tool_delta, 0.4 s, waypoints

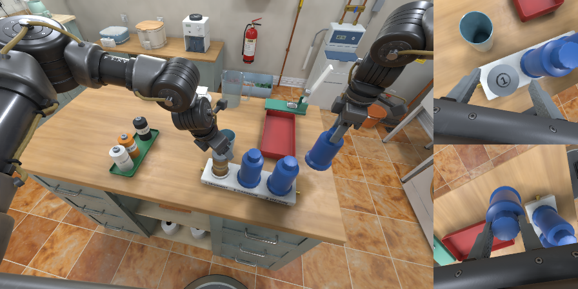R 359 408 400, 0 100 0, -41 0 -91, 41. L 13 464 389, 32 90 28, 64 0 -77, 80. Base. Head 5 49. Camera 637, 0 75 66, 100 0 0

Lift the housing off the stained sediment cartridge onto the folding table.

R499501576500500500489 L500500500 B500500500
